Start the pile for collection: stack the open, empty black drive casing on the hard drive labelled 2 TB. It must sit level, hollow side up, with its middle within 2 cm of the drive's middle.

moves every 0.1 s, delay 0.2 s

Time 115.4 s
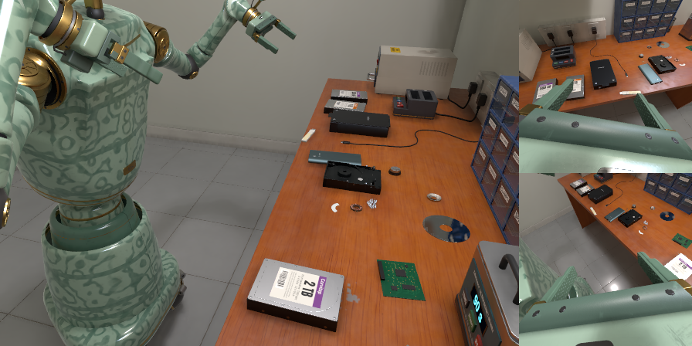C529 R444543416558563552572491431110e404568347 L521558576579548462446524419110e430585606

hold
R500502500e496500498 L500502500
R501507499e480498492 L501508500e498504501
R503515499500500501500e462494486 L501515500e498510502
R506523498501500502500e472504489 L500520500500500501500e499516501
R510532497502500504500e492521495 L501525500e499522499
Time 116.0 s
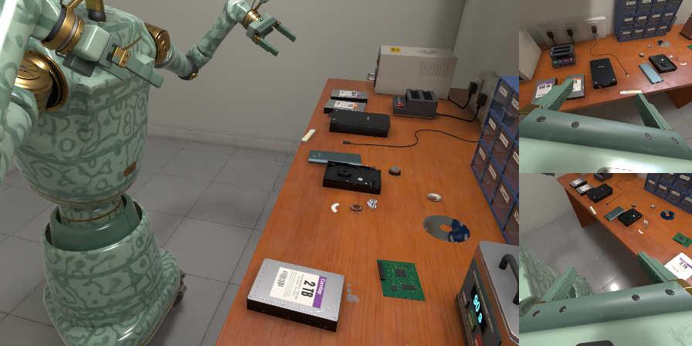C529 R445547416558563552572491431110e395566344 L522561576579548462446524419110e429588606

R513537496502500504500e503531498 L502528499e498524498
R511533497501500504500e508529498 L500524499e499524498
R509528497501500503500e509525498 L499520500e501522498
R510529497501500503500e508525498 L499521501e500522498
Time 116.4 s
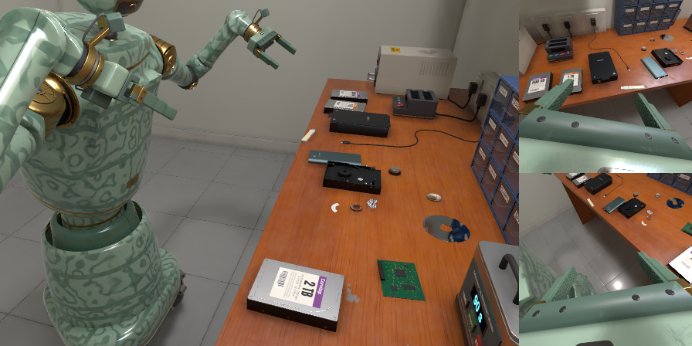C529 R450560415554565553572497431110e393574343 L522572575578549462446523419110e429595606

R510531497501500504500e508526498 L500522500e501523498
R509529497501500504500e509524498 L500520500e502522498
R509528497501500503500e509524498 L499520500e501521498
R510531497501500503500e508526498 L499522500e500523497
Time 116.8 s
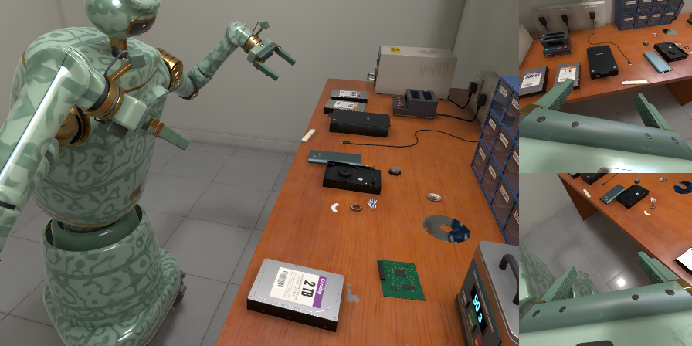C529 R454573414550567554572502431110e397586342 L522581575578549462446524419110e429605605

R510531497501500504500e509526498 L499521500e500523497
R509529497501500504500e509524498 L499519500e500521497
R507525498501500503500e509522498 L498516501e500519498
R505519499500500502500e511518497 L498512501500500499500e501516499
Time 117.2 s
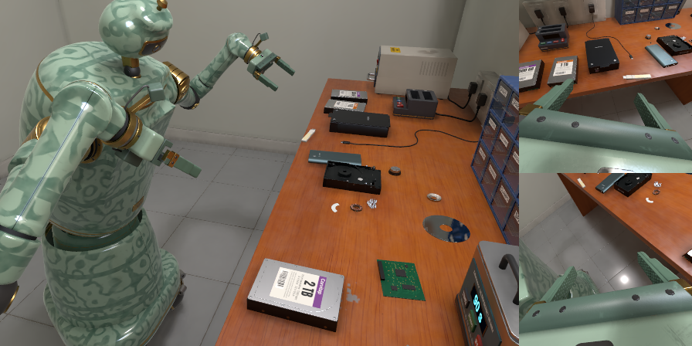C529 R459587412546569555572507431110e402599341 L522591575578549462446524419110e429617604

R503510499500500501500e508510498 L498505501
hold
hold
hold
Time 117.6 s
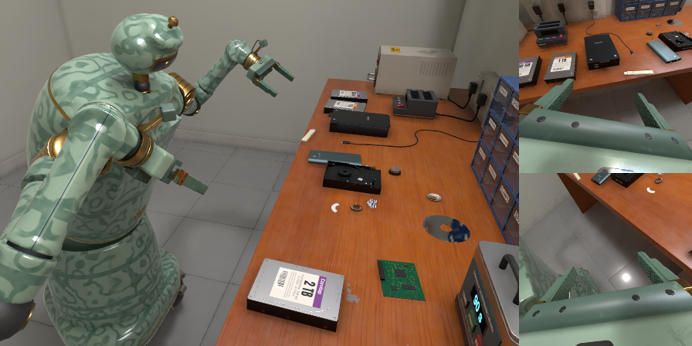C529 R461592412545570556572509431110e405604340 L521594576579548462446524419110e429621603

hold
R501501501
R506502503500502502500 L499500500
R513503506500504504500
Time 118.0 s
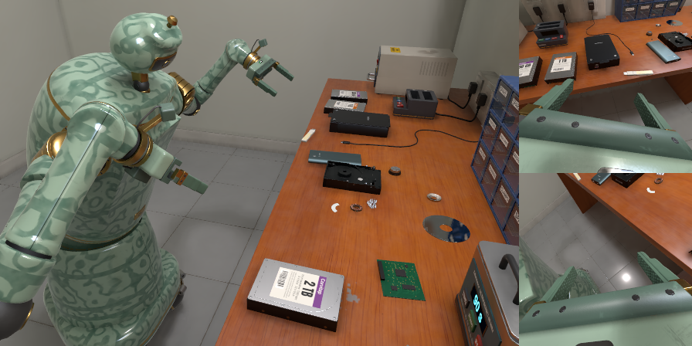C529 R461592412545570556572509431110e404604340 L521594576579548462446524419110e429621604

R524505511499506507500
R534506516498508510500
R543508520497511511500
R547509522497513510500
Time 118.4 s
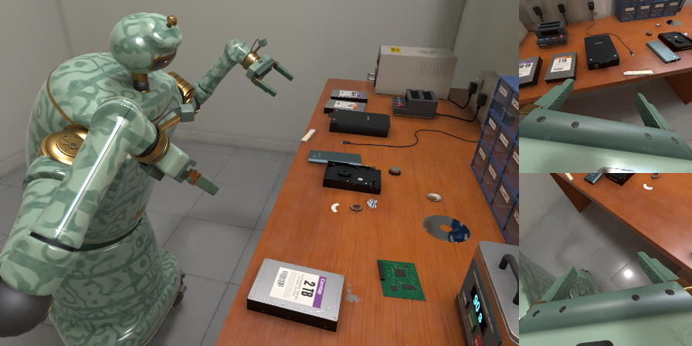C529 R471595416542575551564515425110e419600341 L521594576579548462446524419110e429621603

R548508523496514509500
R549507523495515508500
R550507523495515506500
R550507524495515505500
